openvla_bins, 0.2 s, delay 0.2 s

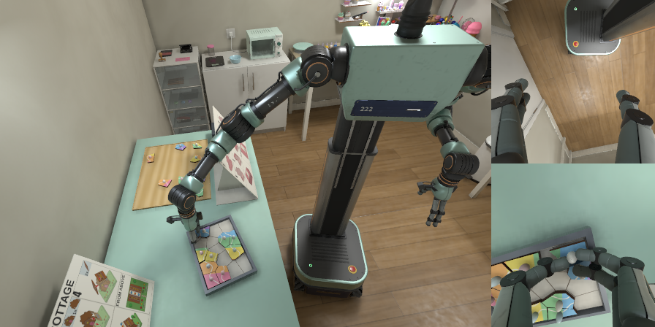R -199 283 1017, 6 72 69, -16 -68 72, 5, tips 0 -14 130, 12 11 131, -12 6 129. L 704 169 993, 2 72 70, 19 -69 70, 126, tips 0 75 145, 12 -74 147, -12 -74 147. Base. Camera 930, -5 -72 -69

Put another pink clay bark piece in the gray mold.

128 128 128 128 128 128 0 128 128 128 128 128 128 128 128 128 128 128 128 128 128 128 255 128 128 128 128 128 128 128 128 128 128 128 128
